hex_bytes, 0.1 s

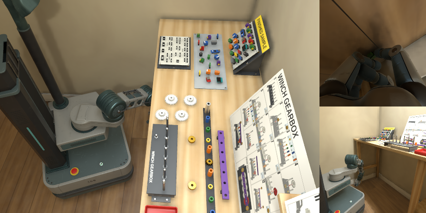R -38 1705 1194, -4 87 50, -8 -50 86, 0, tips 0 13 140, 18 0 158, 0 -21 98, -18 0 157. Base. Camera 1725, -1 81 59, 100 1 0

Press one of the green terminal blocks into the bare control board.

800800800800800800FFF800800800800800800800800800800800800800800800
